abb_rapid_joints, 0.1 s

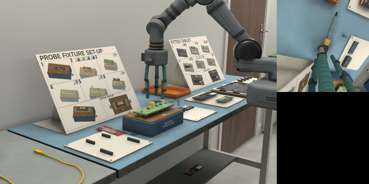R joints -13 -13 32 102 -14 55 42, 548 201 57, 0 0 -100, -51 -86 0, 59. Torso joints 663. Base. Camera -336 1474 429, 59 -77 -23, -79 -61 1
MoveAbsJ [-13.1,-13.0,31.6,101.7,-14.1,54.6,41.8], vmax, fine, tool0;
g_MoveTo 58.6;
Set_torso [663.3];
Set_base [0.0,0.0,0.0];

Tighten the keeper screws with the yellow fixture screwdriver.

MoveAbsJ [-13.1,-13.0,33.3,102.2,-13.4,52.1,42.5], vmax, fine, tool0;
g_MoveTo 53.6;
